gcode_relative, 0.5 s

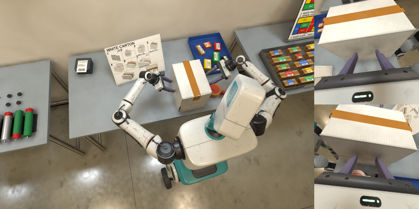R 489 -225 156, 6 70 -71, 100 -8 0, 70. L 512 31 155, -6 -70 -71, -100 9 0, 70. Base. Camera -86 336 1264, 40 -13 -91, -29 -96 1

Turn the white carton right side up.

T1 G91 G1 X0.7 Y12.1 Z0.0
T2 G91 G1 X-0.9 Y-12.1 Z0.1
